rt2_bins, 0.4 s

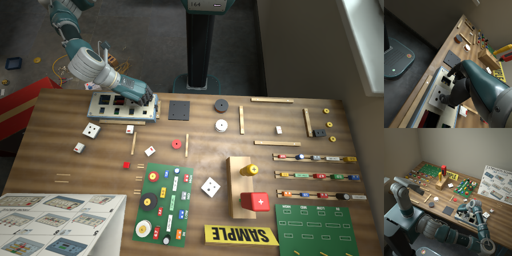R 402 -214 60, 3 -4 -100, 0 100 -4, 35, tips 13 12 124, 15 81 125, 6 44 74, -10 40 66, -22 39 59. Base. Camera 719 0 667, -33 -1 -95, -6 100 1

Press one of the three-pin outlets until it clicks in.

0 130 123 141 128 129 128 172 129 129 129 128 128 128 128 128 128 128 128 128 128 128 128 128 128 128
